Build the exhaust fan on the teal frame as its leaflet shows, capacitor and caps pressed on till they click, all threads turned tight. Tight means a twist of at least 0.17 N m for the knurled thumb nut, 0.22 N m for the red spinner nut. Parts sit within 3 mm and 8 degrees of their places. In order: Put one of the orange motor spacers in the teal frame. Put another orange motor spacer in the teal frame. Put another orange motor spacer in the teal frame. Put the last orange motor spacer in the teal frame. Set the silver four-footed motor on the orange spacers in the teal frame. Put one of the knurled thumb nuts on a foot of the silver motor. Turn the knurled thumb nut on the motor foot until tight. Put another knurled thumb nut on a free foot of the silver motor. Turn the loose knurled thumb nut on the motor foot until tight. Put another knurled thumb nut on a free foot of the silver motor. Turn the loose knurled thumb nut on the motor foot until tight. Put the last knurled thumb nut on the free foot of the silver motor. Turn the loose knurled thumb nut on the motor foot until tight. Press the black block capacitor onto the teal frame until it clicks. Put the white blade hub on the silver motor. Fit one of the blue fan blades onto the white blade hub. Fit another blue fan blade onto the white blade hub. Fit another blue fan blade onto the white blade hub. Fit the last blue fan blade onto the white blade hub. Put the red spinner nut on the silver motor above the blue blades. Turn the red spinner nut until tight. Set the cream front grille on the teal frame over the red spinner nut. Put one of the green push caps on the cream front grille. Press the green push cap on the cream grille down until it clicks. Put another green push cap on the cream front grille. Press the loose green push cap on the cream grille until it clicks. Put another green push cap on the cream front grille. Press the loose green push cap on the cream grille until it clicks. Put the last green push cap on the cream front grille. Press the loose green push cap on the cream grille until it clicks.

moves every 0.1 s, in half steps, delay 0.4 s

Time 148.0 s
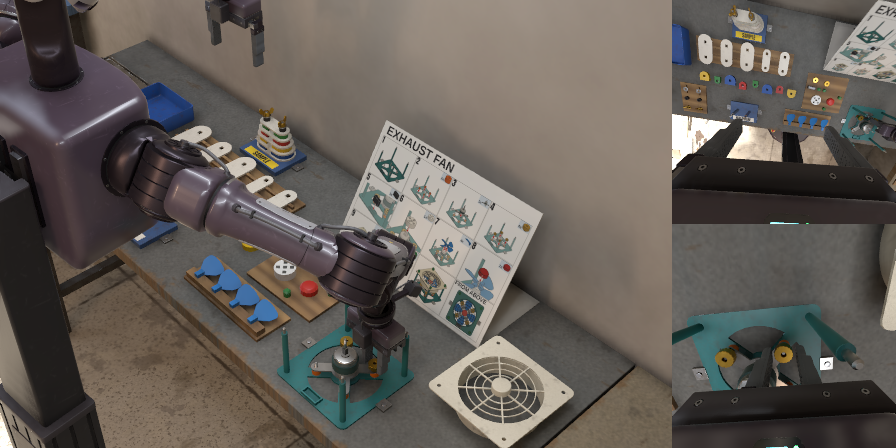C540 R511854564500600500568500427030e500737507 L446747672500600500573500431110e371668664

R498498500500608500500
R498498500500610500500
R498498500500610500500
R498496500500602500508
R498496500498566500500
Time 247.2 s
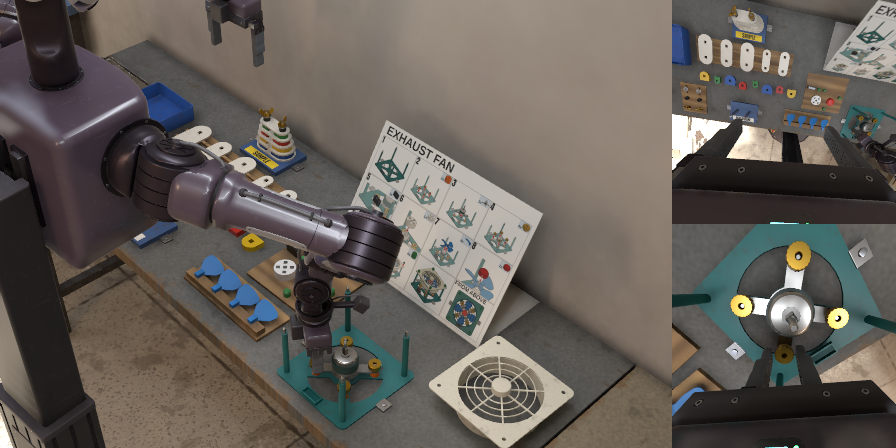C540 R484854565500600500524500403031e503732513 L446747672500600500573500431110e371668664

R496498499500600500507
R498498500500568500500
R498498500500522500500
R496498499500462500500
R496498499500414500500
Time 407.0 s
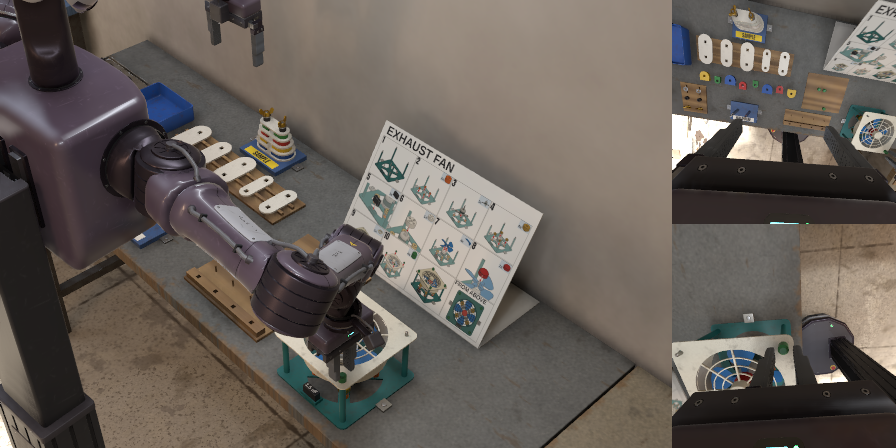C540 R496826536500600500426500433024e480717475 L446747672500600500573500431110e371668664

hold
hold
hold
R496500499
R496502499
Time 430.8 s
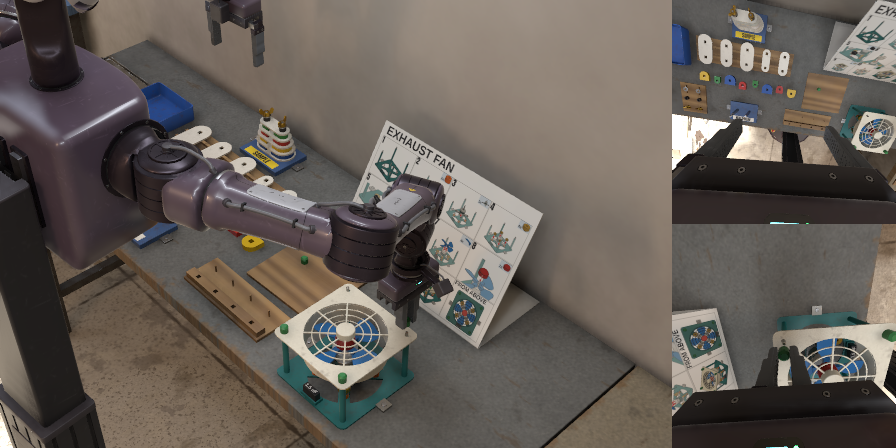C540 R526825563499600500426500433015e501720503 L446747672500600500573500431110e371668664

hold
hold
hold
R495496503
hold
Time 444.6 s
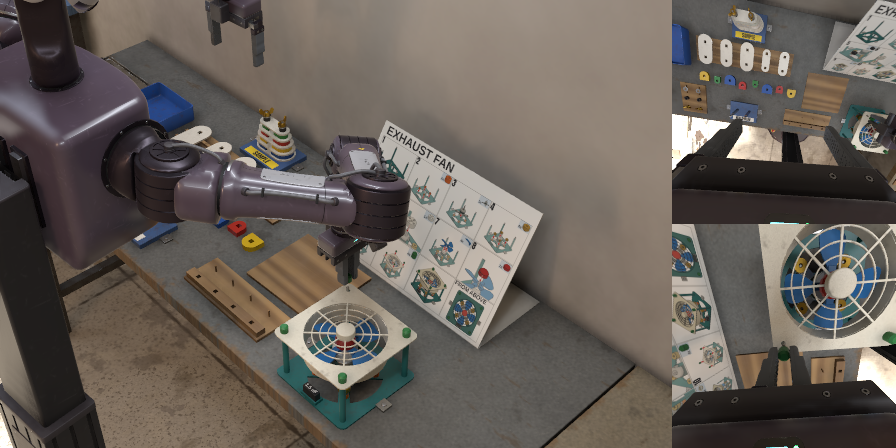C540 R499825593500600501426500433015e507724526 L446747672500600500573500431110e371668664

R496498499
hold
R496498501
R493498503
hold
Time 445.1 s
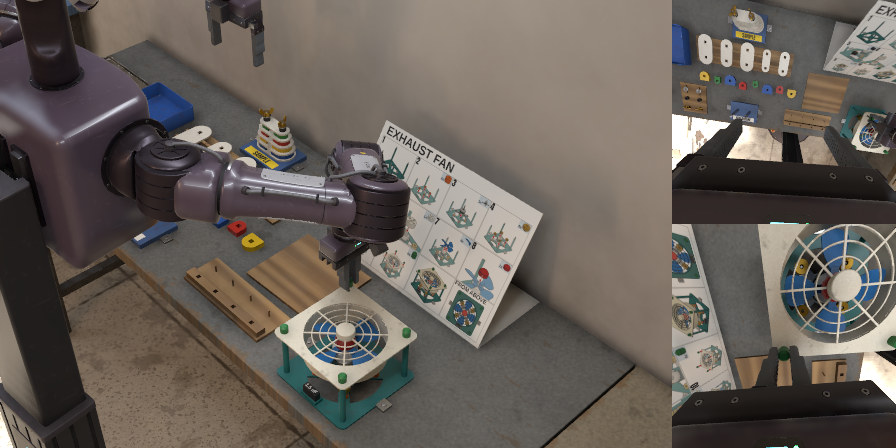C540 R500827592500600500426500433015e507725526 L446747672500600500573500431110e371668664

hold
hold
R498502500
R498506500
R498508500
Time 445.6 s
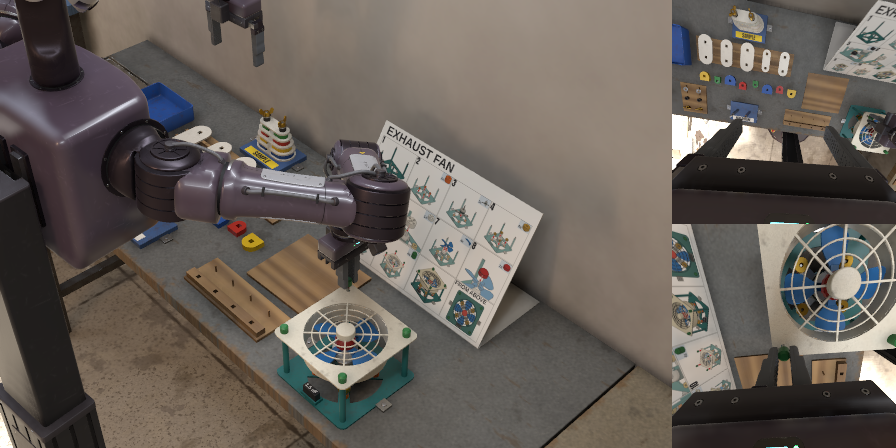C540 R499827593500600500426500433015e507725527 L446747672500600500573500431110e371668663

R498506500
R496504499
hold
R496500497
hold
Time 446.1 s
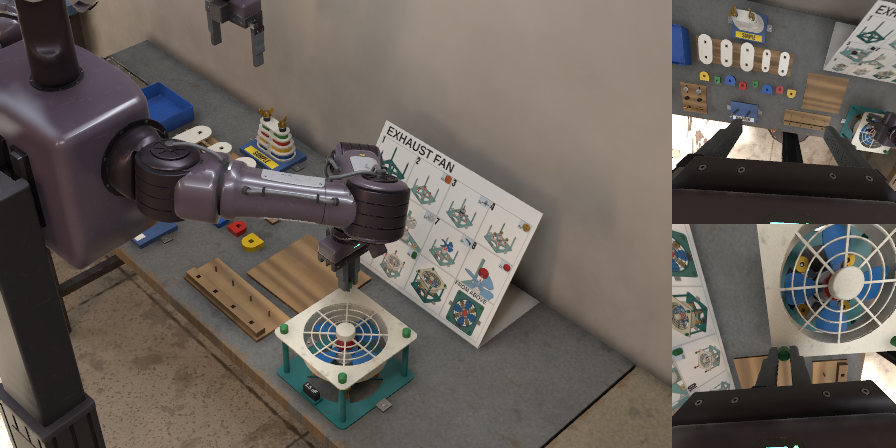C540 R499829593500600500426500433015e507726527 L446747672500600500573500431110e371668664

R498498498
R500500500
hold
R498498502
hold
R496498499
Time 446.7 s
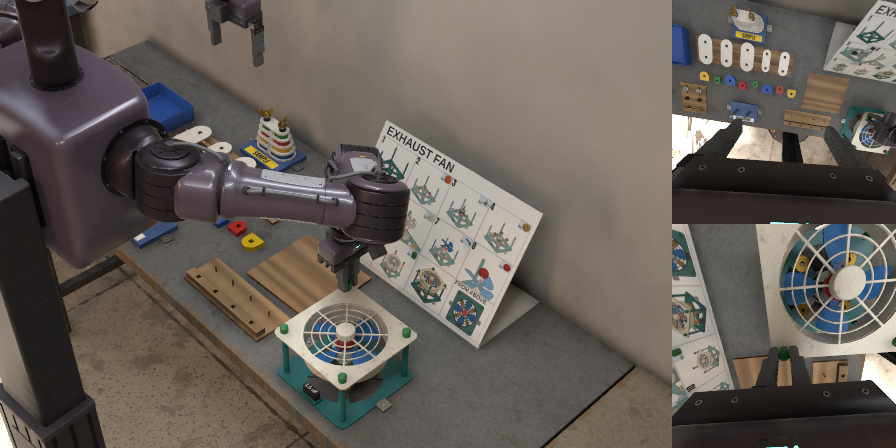C540 R499829593500600500426500433015e507726527 L446747672500600500573500431110e371668664

R496500499
hold
R498502498
R498502498
R498504500
R498504500
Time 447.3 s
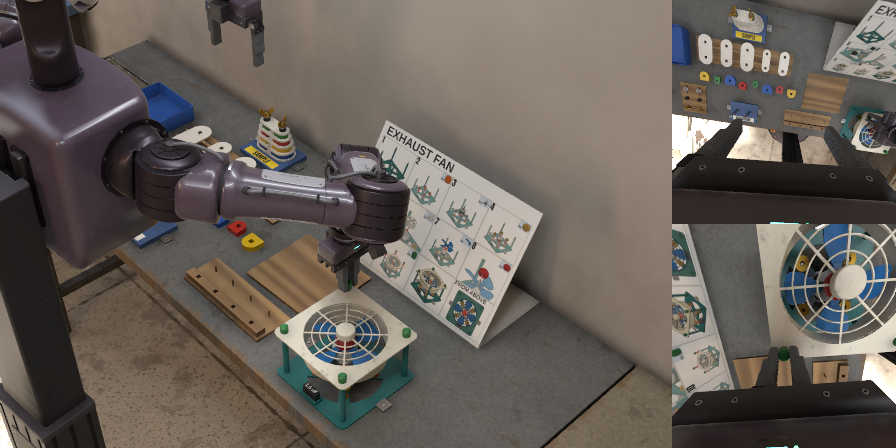C540 R499829593500600500426500433015e507726527 L446747672500600500573500431110e371668663

hold
hold
R498500500500500500510
R498500500500500500509
R498498500
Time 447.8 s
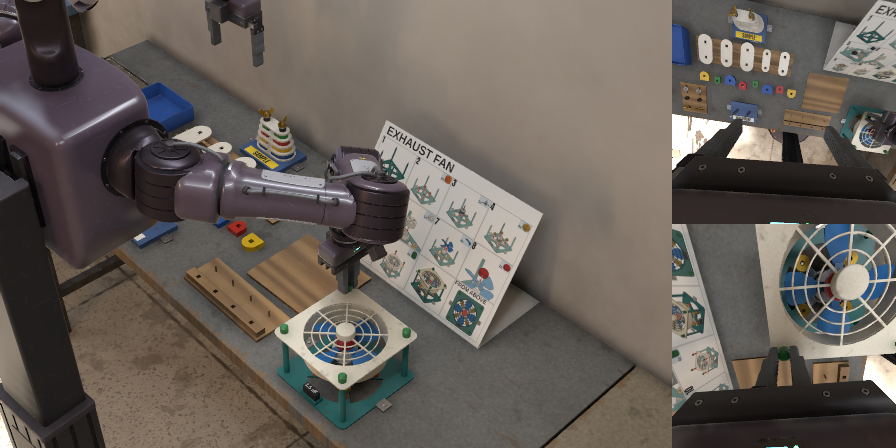C540 R499831593500600500426500433015e507727528 L446747672500600500573500431110e371668664

hold
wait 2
R496498499
hold
hold
R496484499e501490504
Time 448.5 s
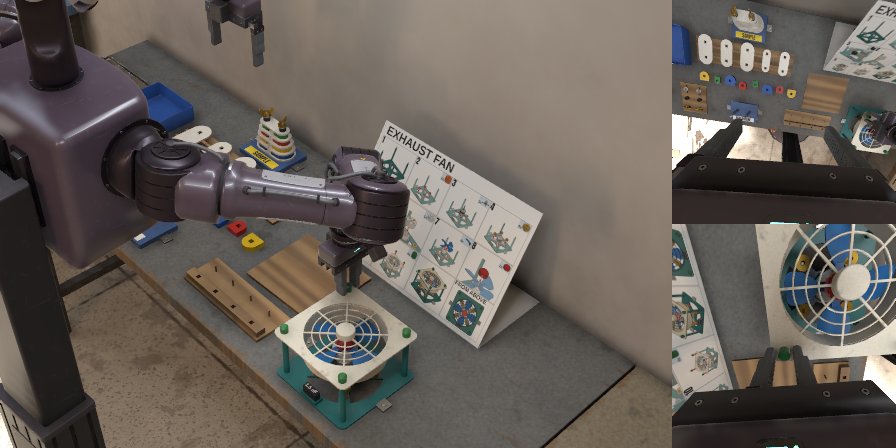C540 R499831593500600500426500433024e507727528 L446747672500600500573500431110e371668663

R498472500e502484500
R498476500
hold
R496496499
R498498500500500498476
hold
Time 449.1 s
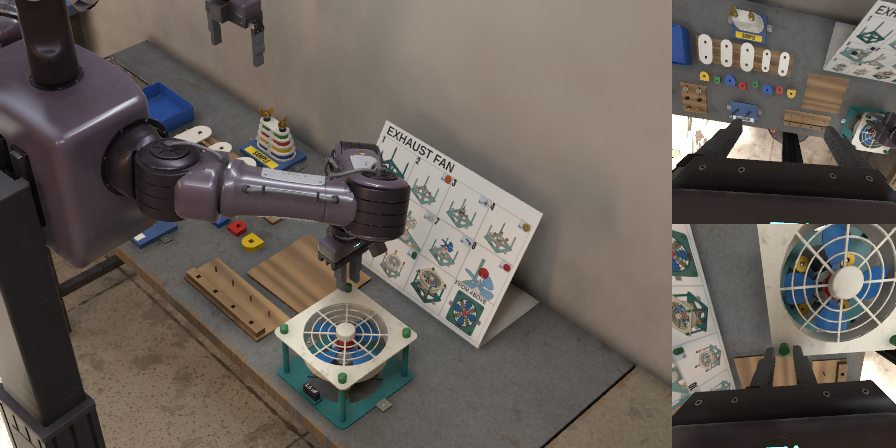C540 R499827593500600500426500433024e507725527 L446747672500600500573500431110e371667664

R498498500500500500500
hold
hold
hold
hold
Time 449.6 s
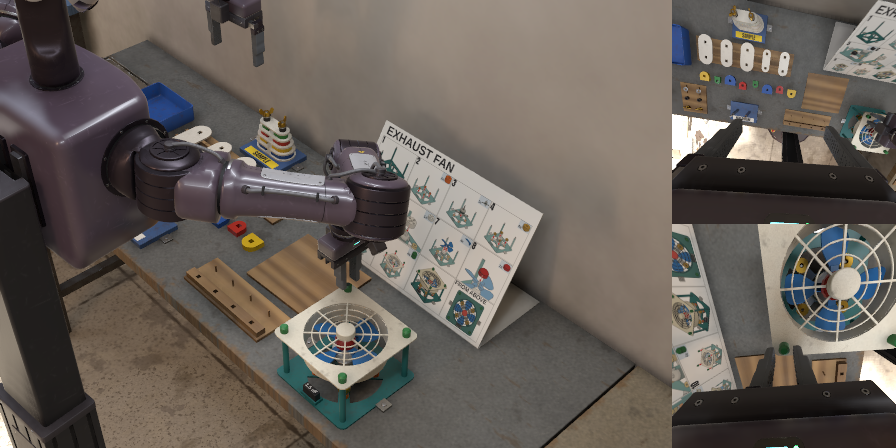C540 R499827593500600500426500433024e507724527 L446747672500600500573500431110e371668664

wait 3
R496500499
R496506499
R496510499
R498512500
R498516500
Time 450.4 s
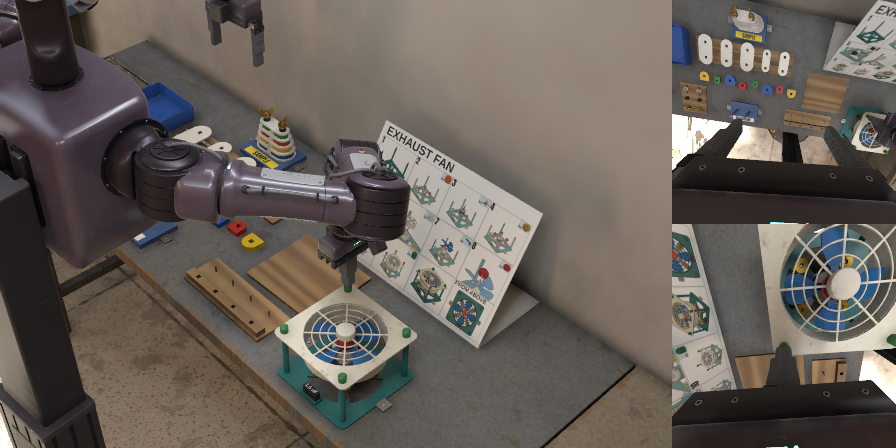C540 R499827593500600500426500433000e507724527 L446747672500600500573500431110e371668664

R496522499
R498526498
hold
R498524498
R498514498
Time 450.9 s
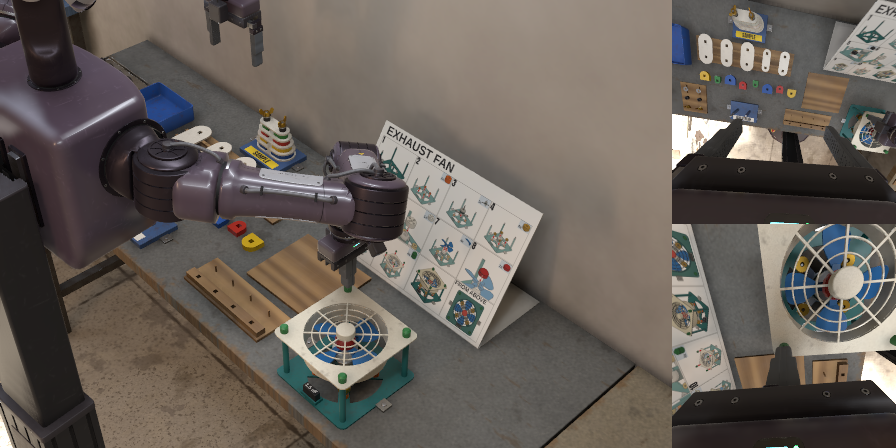C540 R499828593501600501426501433000e507725527 L446747672500600500573500431110e371668664

R498504498
R498496498
R498488500
R496488499
hold
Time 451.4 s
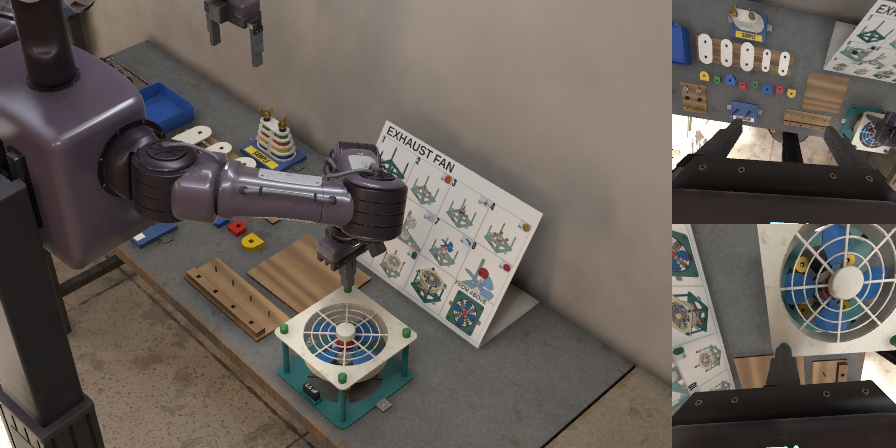C540 R499828593500600500426500433000e507725528 L446747672500600500573500431110e371668664

hold
hold
hold
hold
hold
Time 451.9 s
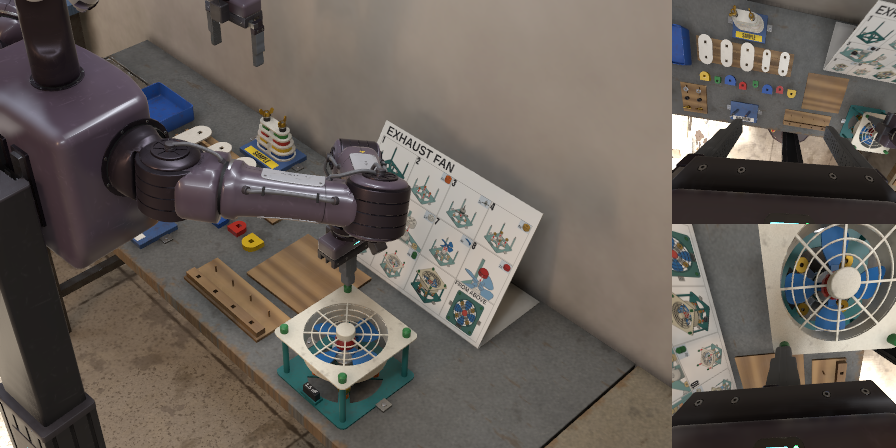C540 R499827593500600500426500433000e507725527 L446747672500600500573500431110e371668664

R498498498
hold
hold
hold
hold
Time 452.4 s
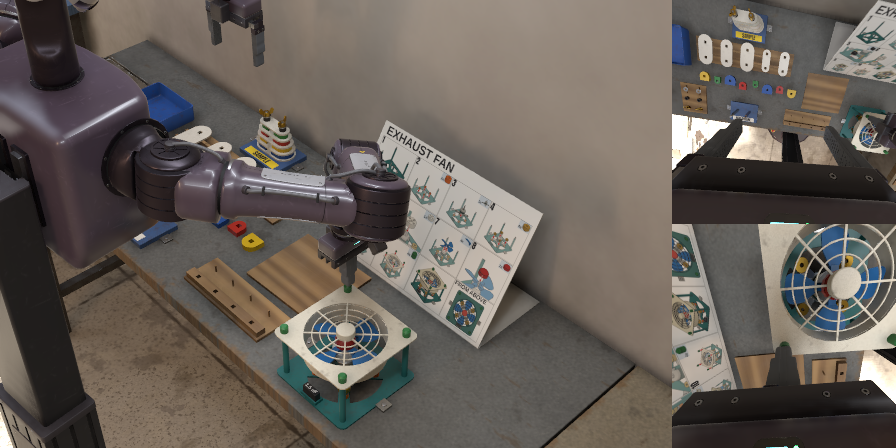C540 R499827593500600500426500433000e507725527 L446747672500600500573500431110e371668664

R498480502
R493456503500500500540
R478436508500500500540
R458426519500500500540e504468523
R435436535498500500540e505458552
R419452547498500500540e501454577
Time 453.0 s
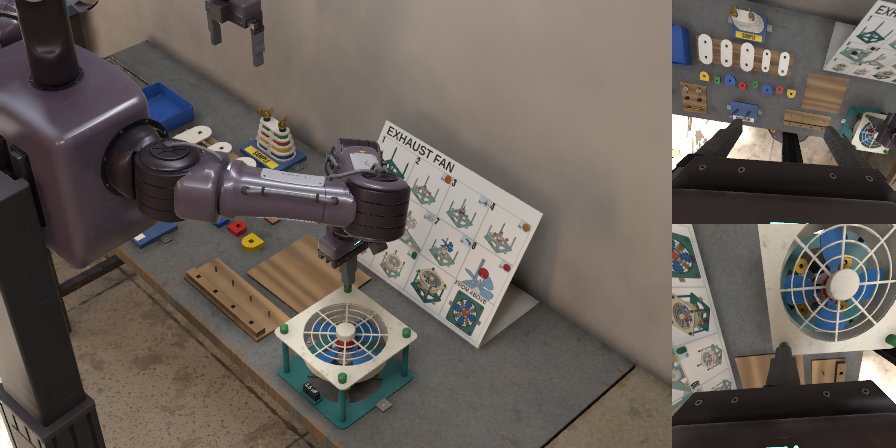C540 R499825593500600500426500433000e507724526 L446747672500600500573500431110e371668664

R414460550500500500535e495450584
R419466545e491456578
R435472533e486462567
R454482520e487472549
R476490510e491480527
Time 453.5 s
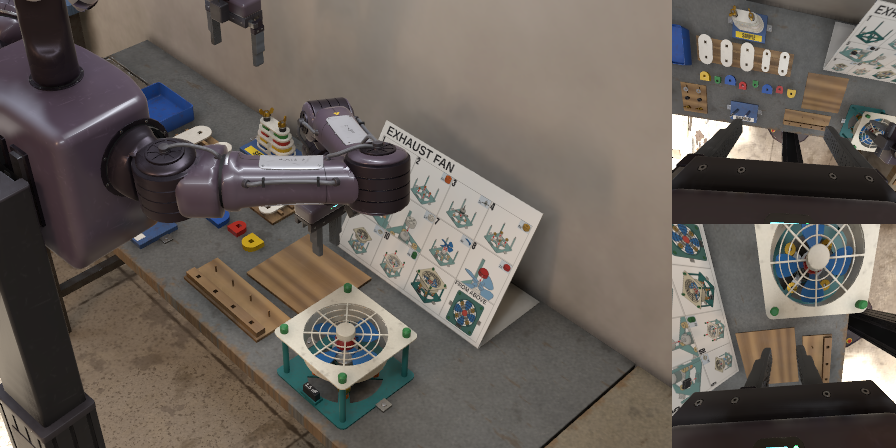C540 R487809600500600500426500433039e508714535 L446747672500600500573500431110e371667664

R492496501e496494511
hold
hold
hold
hold
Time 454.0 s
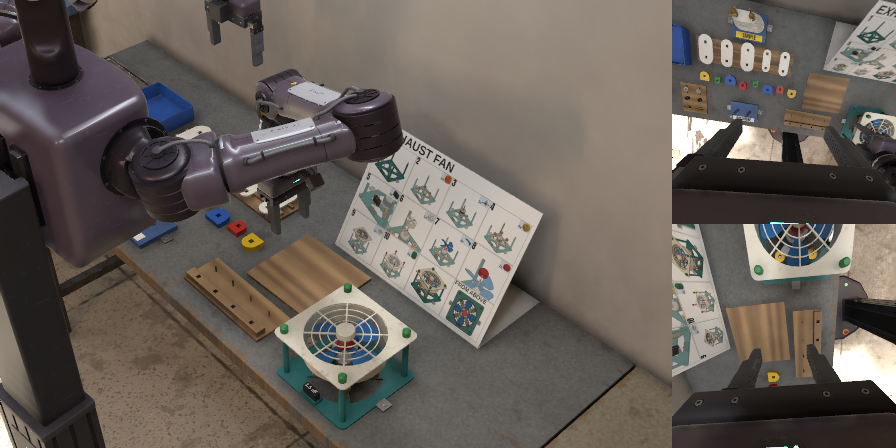C540 R472803609500600500426500433060e505705549 L446747672500600500573500431110e371668664

hold
hold
hold
hold
hold
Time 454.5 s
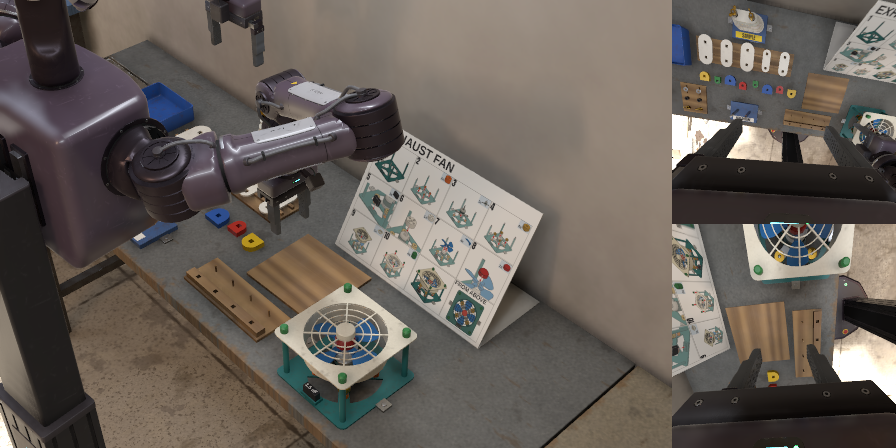C540 R472803609500600500426500433060e505705549 L446747672500600500573500431110e371667664

hold
hold
hold
hold
hold
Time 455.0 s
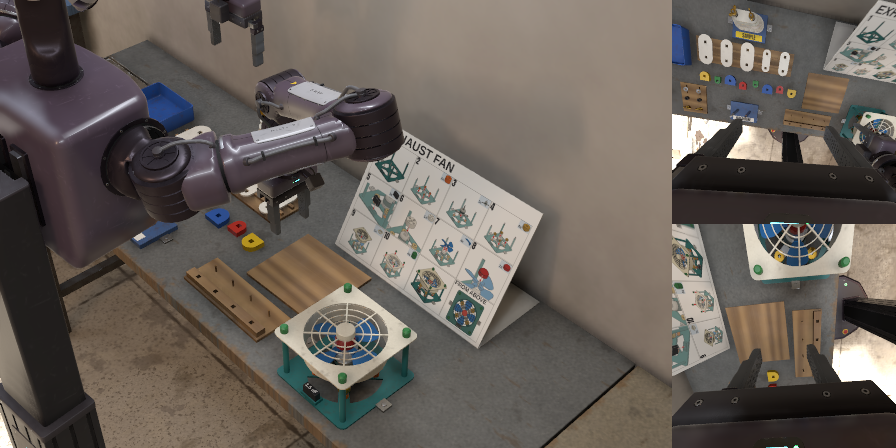C540 R472802609500600500426500433060e505705549 L446747672500600500573500431110e371667664

done
